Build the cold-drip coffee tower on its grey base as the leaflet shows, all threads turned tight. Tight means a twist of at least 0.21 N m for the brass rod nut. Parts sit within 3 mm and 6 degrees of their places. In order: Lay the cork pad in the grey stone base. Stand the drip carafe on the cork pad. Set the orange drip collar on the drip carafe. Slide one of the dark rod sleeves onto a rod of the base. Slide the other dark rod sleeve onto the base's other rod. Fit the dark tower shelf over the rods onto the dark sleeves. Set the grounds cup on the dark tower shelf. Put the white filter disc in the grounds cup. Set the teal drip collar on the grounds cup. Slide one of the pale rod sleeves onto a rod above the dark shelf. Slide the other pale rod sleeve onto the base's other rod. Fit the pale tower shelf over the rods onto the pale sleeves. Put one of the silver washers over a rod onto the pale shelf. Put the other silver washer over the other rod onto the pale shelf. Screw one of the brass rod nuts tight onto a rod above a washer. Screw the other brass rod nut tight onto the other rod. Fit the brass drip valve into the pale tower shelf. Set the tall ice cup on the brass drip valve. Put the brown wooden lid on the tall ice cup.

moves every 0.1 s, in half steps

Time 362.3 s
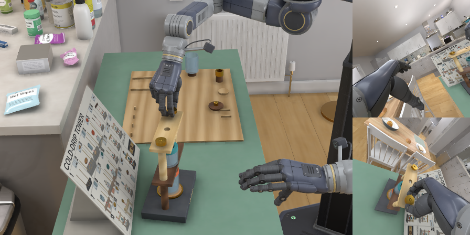C533 R487689545501600503454503411022t514528624i524565626m507565625r490540558l479541553e522640641 L537685451429569513570571509096t515512623i521394624m504394625r487393622l472396602e652681491

R503498501500584500500m499492497l500501498e494474487
R503498501500586500500t503518495e482516470
R503498501500592500500r499501499l500501499
R503498501500598500500t502517495
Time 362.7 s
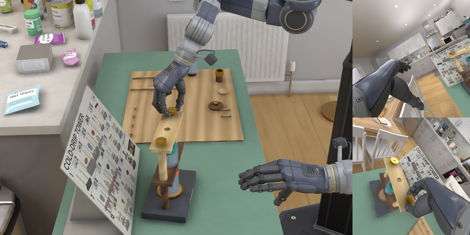C533 R487689545504600502409504459022t515528624i525565626m506565625r490541557l478542551e519638636 L537685451429569512570571509096t515512623i521394624m504394625r487393622l472396602e652680492

R503498501500600500500m500493497r499501499e471476415
R503498501500602500500e475470405
R503498501500602500500e480476402
R503498501500602500500m500493498r500502499e486484402
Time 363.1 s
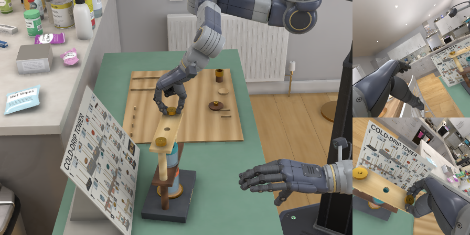C533 R487689545504600498406504534022t514528624i524564626m506565625r490542556l478542551e514632618 L537685451429569512570571509096t515512623i521394624m504394625r487393622l472396602e652680492

R503498501502592499500e494482412
R504498501502554499500
Ri498490497
Rt504517495
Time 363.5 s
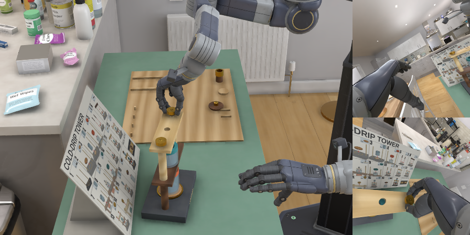C533 R487689545503600498423504563022t514528624i524564626m506565625r490543556l478542551e513630607 L537685451429569512570571508096t515512623i521394624m504394625r487393622l472396602e652680492

R503498503500500500500
Rm500494498
Rt502512497i498493498m500496498
R503498501500498500500t500504499i500498499m500499499
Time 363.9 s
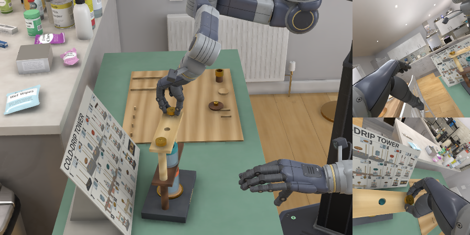C533 R487689545503600498423503563022t515527624i524564626m506565625r490543556l478542551e513630607 L537685451429569512570571509096t515512623i521394624m504394625r487393622l472396602e652680492

R503498501500492500500t500499500i500501500m500501500
R503498501498470501500t500498500i500502500m500502500e502494520
R503498501498446501500t500497500i500503500m500504500
R503498501500422500500t500496500i500505500m500504500e509492562
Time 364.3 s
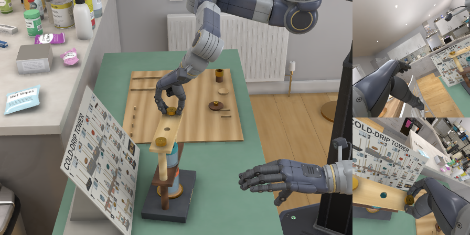C533 R487689545504600499407504538029t515524624i524567626m506568625r490543556l478542551e514629612 L537685451429569512570571509096t515512623i521394624m504394625r487393622l472396602e652680492

R503498501500406500500t500496500i500505500m500504500r500499502l500500503
R504498501500400500500t500498500r500498506l501498505e519506588
R504498501498398501500i499501500r500498504l501498506
R504498499498400501500r500498506l500499503e524524578
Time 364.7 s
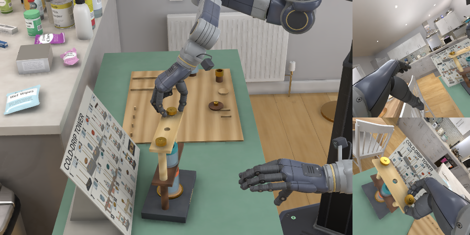C533 R487689545504600502407504464035t515522624i524571626m506571625r490541561l479540556e518630631 L537685451429569512570571508096t515512623i521394624m504394625r487393622l472396602e652680492

R502498499498404501500t500501500r500499505l500500502e523520562
R502496499498410501500l500500502
R502496499497416499500r500500502e508540527
R503498501497418499500r500500501
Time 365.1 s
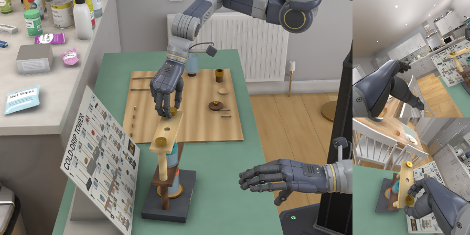C533 R487688545502600503449504414034t515522624i523571626m506571625r490540565l478540559e522636641 L537684451429569512570571509096t515512623i521394624m504394625r487393622l472396602e652680492

R503498501498418501500l501499501
R503500501500414500500e485538473
R502498499501406502500
R504496499499400503500e472522436
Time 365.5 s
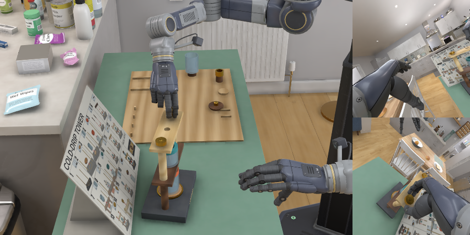C533 R487689545500600504514504401034t515522624i523571626m506571625r490540566l479539559e519646637 L537685451429569512570571508096t515512623i521394624m504394625r487393622l472396602e652680492

R504498501500398500500
R503498501500400500500
R504500501500398500500e477490398
R504500501501408502500
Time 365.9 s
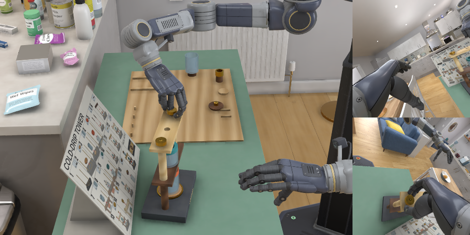C533 R487689545498600501579502438034t515522624i523571626m506571625r490540566l479539559e514647618 L537685451429569512570571508096t515512623i521394624m504394625r487393622l472396602e652680491

R504496501501446502500
hold
hold
R501498504500500500500
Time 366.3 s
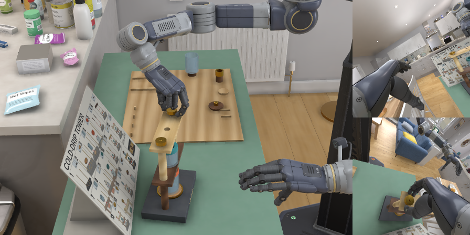C533 R487689545497600501587503451034t515522624i523571626m506571625r490540566l479539559e513645611 L537685451429569512570571508096t515512623i521394624m504394625r487393622l472396602e652680492

hold
hold
R504500499t500505500i500494500m500496500
R504500501501502502500
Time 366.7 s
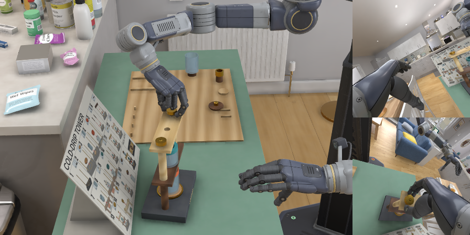C533 R487689545498600501587503451029t515525624i524568626m506569625r490540566l479539559e513645611 L537685451429569512570571509096t515512623i521394624m504394625r487393622l472396602e652680492

R504498501501504502500t500505500i500494500m500496500
R503498501500504500500t500499500i500495500m500496500
R503498501500504500500i500499500m500496501
R503498501500508500500t500505499i500496499m500499500
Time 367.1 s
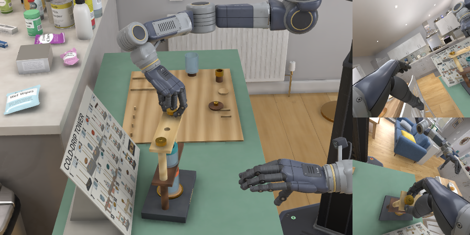C533 R487689545497600501585503448026t515525624i524566626m506565626r490540566l479539559e513645612 L538685451429569512570571509096t515512623i521394624m504394625r487393622l472396602e652680492

R503498501500530500500t501517496i499491497m500494497r500500498l500500498
R503500501500558500500t502522494i498488496m500492496r500500497e510506558
R503498503500584500500t503519495l501500497
R503498501501604502500t503519494i498488496m500492497r500500497e524502591
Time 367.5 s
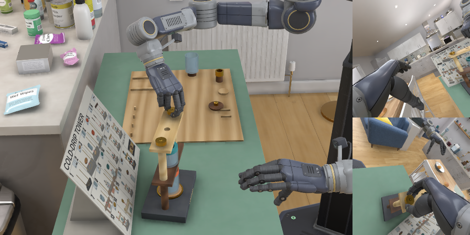C533 R487689545499600503550504413022t514528624i524565626m506565625r490540563l479539557e515647624 L537685451429569512570571508096t515512623i521394624m504394625r487393622l472396602e652680492

R503498501500610500500t504521493i498487496r500500497l501501498
R503496501498608501500t504523492i498486496m499490496l500500498e527466573
R503498501498598501500t504522493i497487496r500500497l500500498e525438553
R503498501498588501500t504521493m500491496l500500498
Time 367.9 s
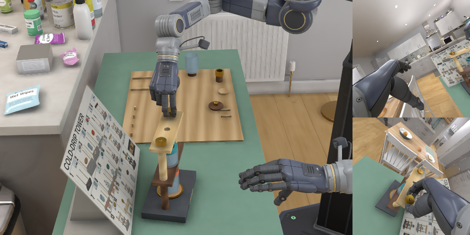C533 R487689545501600503475504403021t514528624i524565626m505565625r490540560l479540554e521640640 L537685451429569512570571508096t515512623i521394624m504394625r487393622l472396602e652680492

R503498501500582500500t504520494m500492497r500501497l500501498
R503498501500580500500
R503498501500578500500t504518494i498488496r500501498l500501498e497452476
R504498501500580500500t504517495m500493498r500501498e483500465
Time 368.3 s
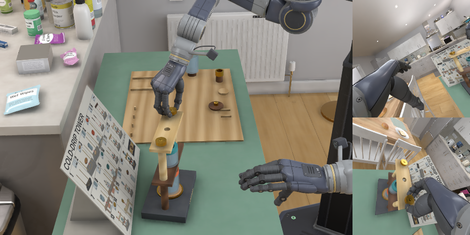C533 R487689545503600502425504434021t514528624i524565626m506565625r490541557l478541552e523627639 L537685451429569512570571509096t515512623i521394624m504394625r487393622l472396602e652680492

R503498501500592500500t504515496i498490497m500494498l500501499e469536449
R503498501500602500500i498489497r499501499
R503498501500608500500t503517495i498488497r499502499
R503498501502612499500t502518495e472490391
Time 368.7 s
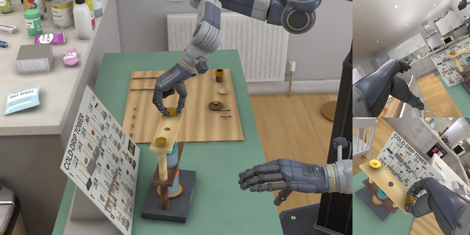C533 R487689545504600499400504505022t515528624i524564626m506564625r490543556l478542551e517630626 L537685451429569512570571508096t515512623i521394624m504394625r487393622l472396602e652680492

R503498501502614499500
R503498501502606499500t503518495e488496395
R504498501502568499500
Rt505517495i499490497m500495498
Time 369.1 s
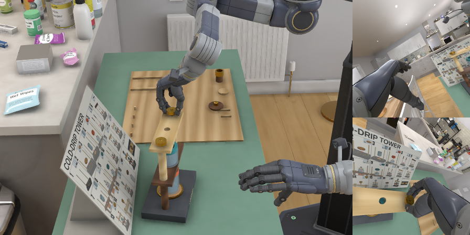C533 R487689545502600498421503562022t513528624i524564626m506565625r490543556l478542551e514629608 L537685451429569512570571509096t515512623i521394624m504394625r487393622l472396602e652680492

Rt505516496
Rt504513497i498492498m500496499
Rt503511497i498493497m501498499
hold
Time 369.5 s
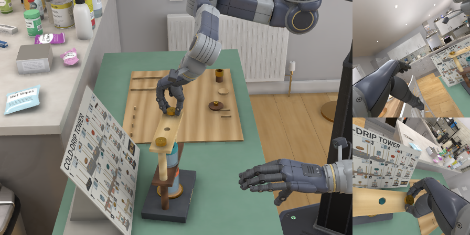C533 R487689545503600498422503562023t514527624i524565625m506565625r490543556l478542551e514629607 L537685451429569512570571509096t515512623i521394624m504394625r487393622l472396602e652680492

Rt502506499i499496499m500499500
R503498501t500500501i500499501m499499500
R503498501500484500500t500498500i500501500m499501500
R503498501500460500500t500497500i500502500m500502500
R503498501500436500500t500497500i500504500m500504500e506490553
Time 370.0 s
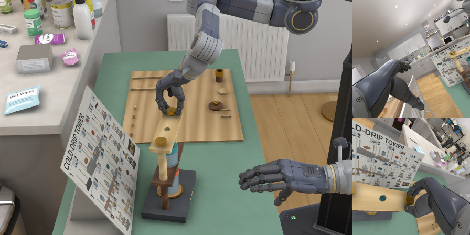C533 R487689545503600499414504550027t514525625i524566626m505567625r490543556l478542551e514629610 L537685451429569512570571509096t515512623i521394624m504394625r487393622l472396602e652680492

R503498501498416501500t500495500i500507500m500506500r500499502l500499501
R504498501498404501500t501498500i500505500m500504500r501497503l500500503e517502587
R504498501500398500500i500502499m501502500r500498506l500499503
R503498501500400500500r500499504l501498506e524522583
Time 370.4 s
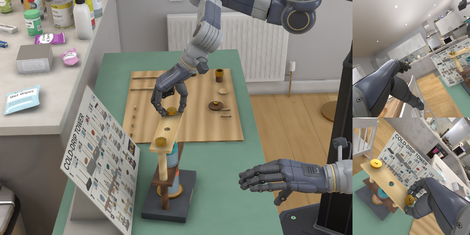C533 R487689545504600501402504483035t515522625i524572626m506572625r490540559l478541554e517629628 L537685451429569512570571508096t515512623i521394624m504394625r487393622l472396602e652680492

R503500501497408499500e524522570
R504498499497412499500r500500502l500500503e520518552
R504498499498416501500r500500502l500500502
R502498499498418501500r500500502
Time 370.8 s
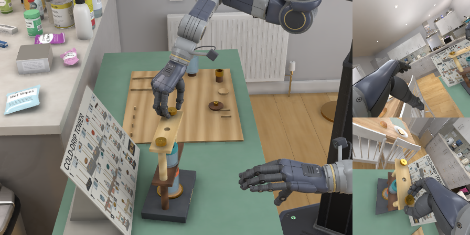C533 R488689545503600503434504425035t515522625i524572625m506572625r490540563l478540558e522634640 L537685451429569512570571509096t515512623i521394624m504394625r487393622l472396602e652680492

R503498501498418501500r500500502
R501498502498418501500r500500502l501500501e491544490
R503498501500414500500r500500502e485528471
R503498501500406500500
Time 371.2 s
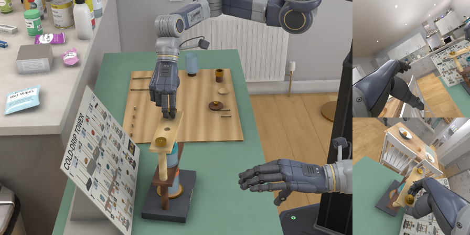C533 R487689545501600504491504400035t515522625i524572625m506572625r490540565l479539560e521643639 L537685451429569512570571508096t515512623i521394624m504394625r487393622l472396602e652680492

R504498499500400500500e473526433
R504500499500398500500
R504498501501398502500e473498406
R504498501501398502500
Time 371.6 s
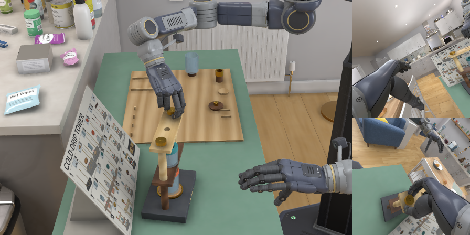C533 R487689545498600503562503422035t515522625i524572625m506572625r490540566l479539560e515647622 L537685451429569512570571508096t515512623i521394624m504394625r487393622l472396602e652680492

R503496501501414502500
R504498501500454500500
R503498503
hold
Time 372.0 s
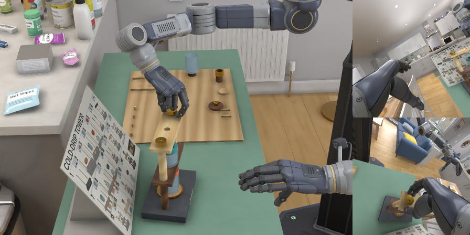C533 R487689545498600501588502452035t515522625i524572625m506572625r490540566l479539560e513646611 L537685451429569512570571509096t515512623i521394624m504394625r487393622l472396602e652680492

hold
hold
Rt500504500i500498500m500497500
R504498499501502502500t500506500i500495500m500495500e499492498
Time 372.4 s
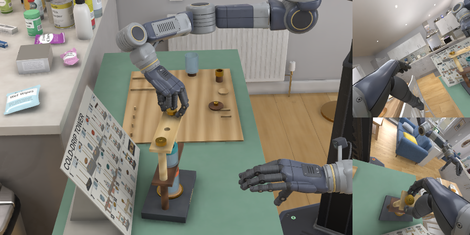C533 R487689545498600501588503452033t515523625i524571625m506571625r490540566l479539560e513646611 L537685451429569512570571509096t515512623i521394624m504394625r487393622l472396602e652680492

R504498501501504502500t500506500m500495500
R503498503500504500500t500506500i500495500m500495500
Rt500500499i500495500m500495500
R503498501500508500500t501506498i499498499m500497498
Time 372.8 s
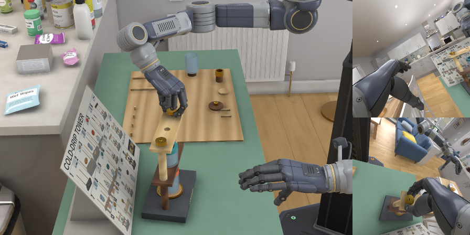C533 R487689545497600501586503450025t515526625i524566626m506566626r490540566l479539560e513645611 L537685451429569512570571508096t515512623i521394624m504394625r487393622l472396602e652680492

R503498501500532500500t502518495i498494498m500493497r500500498l500500498
R503498501500558500500t503527491i498490497m499489495r500500497
R503498503500584500500t503529490i498487496m499488495l501500497e517510581
R503498501501604502500m499487495r500500497
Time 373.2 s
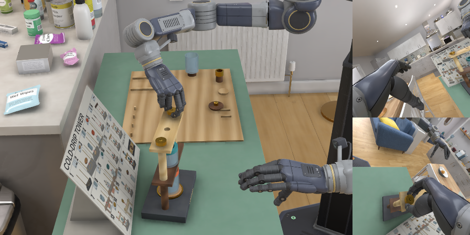C533 R487689545498600503559503419021t515529624i524566625m506565625r490540563l479539558e515647623 L537685451429569512570571508096t515512623i521394624m504394625r487393622l472396602e652680492

R504498501501610502500t503526490r500500497l501501497e530490589
R502498499498608501500t504524491m500488495e528464575
R502498499498598501500t504523492i498488497m500489496r500500497l500500498e525440553
R502498499498588501500t503523492i498489497l500500498
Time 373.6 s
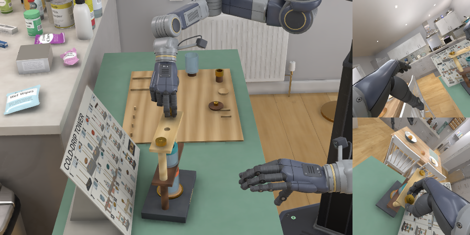C533 R487689545501600504484504401021t515529624i524566625m506565625r490540560l479540555e521640640 L538685451429569512570571508096t515512623i521394624m504394625r487393622l472396602e652680492

R502498499500584500500t503522493m500490496r500501497l500500498
R503498501500580500500t503521493i498490497l500501498e507424487
R503498501500578500500m500491497l500501498e499446475
R503498501499582498500t502520494r500501499e482508470
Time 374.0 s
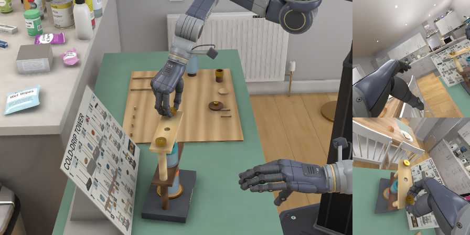C533 R487689545502600503430504428022t515529624i524566625m506565625r490541557l478541552e523626639 L538685451429569512570571509096t515512623i521394624m504394625r487393622l472396602e652680491

R503498501499592498500t502519494i499490497l500501499e469544453
R503498501500602500500r500501499
R503498501501610502500i499491497r499501499
R502498499503614501500e472488391
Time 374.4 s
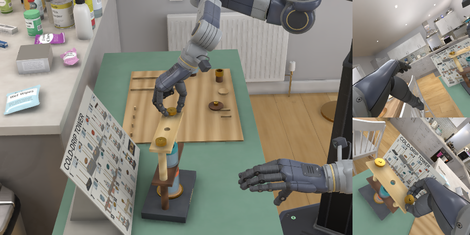C533 R488689545504600499400504495022t514529624i524565625m506565625r490542556l478542551e516630626 L537685451429569512570571508096t515512623i521394624m504394625r487393622l472396602e652680492

R501498502502616499500
R503498501502608499500e487500399
R503498501502566499500
R503498503502524499500
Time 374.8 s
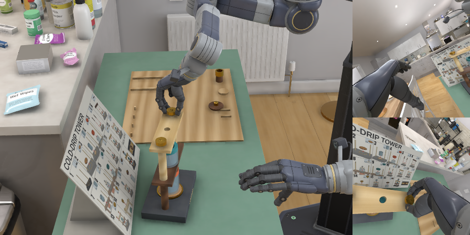C533 R487689545502600498421503561022t513529624i524565625m506565625r490542556l478542551e514630607 L537685451429569512570571509096t515512623i521394624m504394625r487393622l472396602e652680492

Rt505520494e501494489
hold
hold
Rt503515496i499494499m500494498
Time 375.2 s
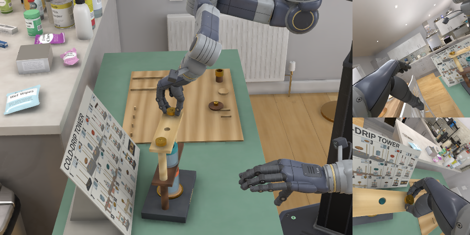C533 R488689545502600498422503563022t515528624i524565625m506565625r490542556l478542551e514629607 L538685451429569512570571509096t515512623i521394624m504394625r487393622l472396602e652680492

R501498502500494500500t501505499i499498499m500498499
R501498502500472500500t500499500i500501500m500501500e500508519
R503498501500448500500t500498500i500502500m500502500
R503498501499424498500t499498500i500503500m500504500
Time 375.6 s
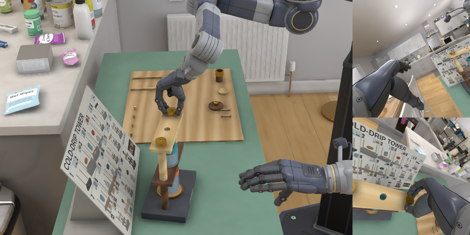C533 R487689545503600499411503545026t515526625i524567625m506566625r490542556l478542551e514629612 L537685451429569512570571509096t515512623i521394624m504394625r487393622l472396602e652680492

R503498501497406499500t499497500i500504500m500504500
R503498501498398501500t499496499i500504500m500504500r500500503l501498502
R504498501498398501500t500497499i500502500r500499504l500499503
R504500501498402501500t500499500r500498507l501498506e525526574
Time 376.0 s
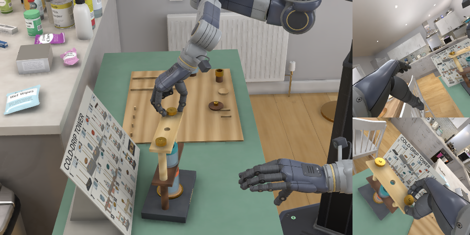C533 R487689545504600501404504474034t514522624i524571625m506571625r490542559l478540553e518633631 L537685451429569512570571508096t515512623i521394624m504394625r487393622l472396602e652680492

R504498499498406501500t501500500r500500504
R504498499498410501500r500500503l500500503
R502498499498414501500r500500502l500500502
R502498499500414500500r500500502
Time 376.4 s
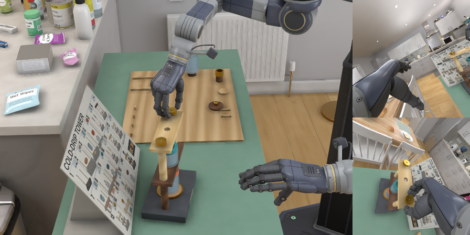C533 R487689545502600503442504419034t515522624i524571625m506571625r490541564l478540558e522641641 L537685451429569512570571508096t515512623i521394624m504394625r487393622l472396602e652680491

R503498501500414500500r500500502e495542489
R504498501498414501500l501500501
R504498501500408500500r500499501
R504500501500400500500e473518435
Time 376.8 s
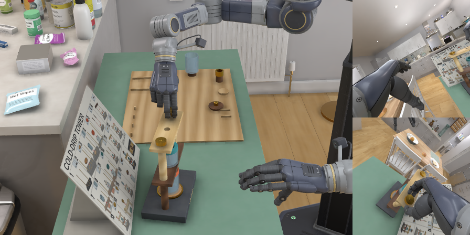C533 R487689545500600504505504400034t515522624i524571625m506571625r490541565l479539559e520650636 L537685451429569512570571509096t515512623i521394624m504394625r487393622l472396602e652680492

R502500499500398500500
R502498499500398500500e471484408
R504498501501398502500
R504496501499404503500e481474399
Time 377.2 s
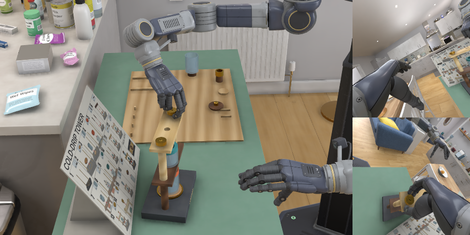C533 R487689545498600502573503432034t515522624i524571625m506571625r490540566l479539559e514648618 L537685451429569512570571509096t515512623i521394624m504394625r487393622l472396602e652680492

R504496501500440500500
hold
hold
R503500503501500502500
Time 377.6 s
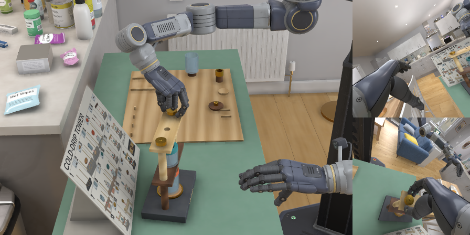C533 R487689545498600501589503454034t515522624i524571625m506571625r490540566l479539559e513646610 L537685451429569512570571508096t515512623i521394624m504394625r487393622l472396602e652680492

hold
Rt500503500i500497500m500496500
Rt500504500m500495500
R503498501500502500500i500496500m500495500
